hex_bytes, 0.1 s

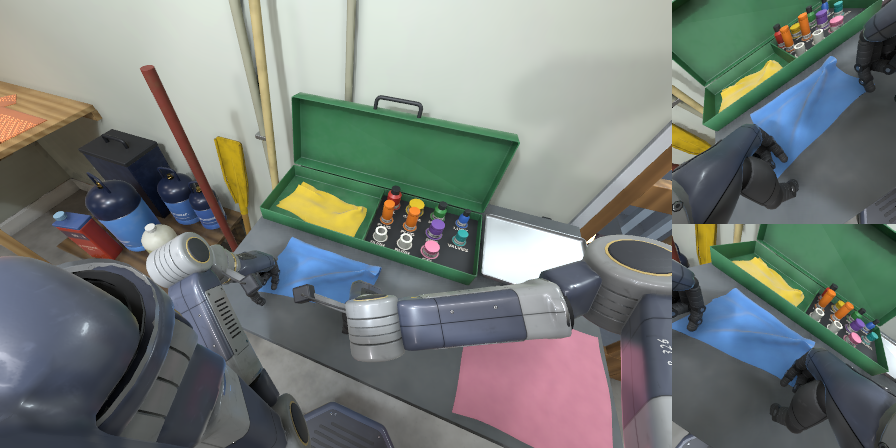R 27 556 214, -19 98 -9, 30 15 94, 15, tips 15 25 124, 15 67 125, 7 43 74, -10 40 66, -22 39 59. L -152 570 279, 8 98 -19, -46 -14 -88, 16, tips 15 -25 124, 15 -68 125, 7 -43 74, -10 -40 66, -22 -39 59. Base. Head 22 50. Camera 588, 0 77 64, 100 0 0

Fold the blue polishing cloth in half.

80B8727F8800800800D6B800800800800800800800800800800800800800800800800800800800800800D52800800800800800800800800800800800800800800800800800800800800
